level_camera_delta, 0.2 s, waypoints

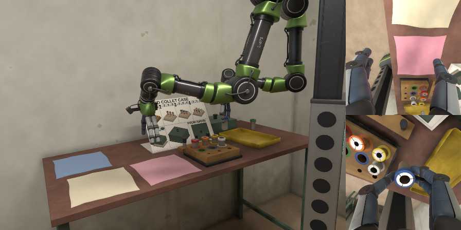R 269 312 1353, 0 100 0, 46 0 89, 27, tips 0 -22 145, 12 22 146, -12 22 146. L -109 281 980, 0 100 0, -40 0 92, 126, tips 0 75 145, 12 -74 147, -12 -74 147. Base. Camera 474, -1 20 98, 100 4 0

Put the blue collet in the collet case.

R468498454500494500485t500506498i500494498m500495499 L500500500 B500500500
